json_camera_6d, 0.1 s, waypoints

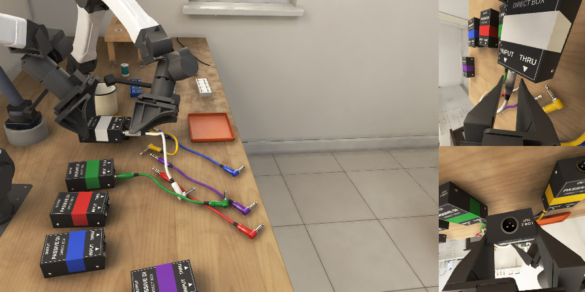R -320 -45 861, 63 63 46, -4 -56 83, 65. L -210 -35 859, -18 94 -28, -6 28 96, 27. Camera 548, 5 -83 -56
{"right": {"position": [-0.320, -0.045, 0.861], "rotation": [-0.776, 0.539, 0.327, -0.042, -0.562, 0.826], "gripper": 0.065}, "left": {"position": [-0.210, -0.035, 0.859], "rotation": [-0.982, -0.190, -0.004, -0.057, 0.276, 0.960], "gripper": 0.027}}

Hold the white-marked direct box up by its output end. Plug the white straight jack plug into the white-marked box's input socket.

{"right": {"position": [-0.320, -0.045, 0.860], "rotation": [-0.770, 0.548, 0.327, -0.050, -0.563, 0.825], "gripper": 0.055}, "left": {"position": [-0.206, -0.059, 0.868], "rotation": [-0.984, -0.177, 0.002, -0.051, 0.294, 0.955], "gripper": 0.027}}
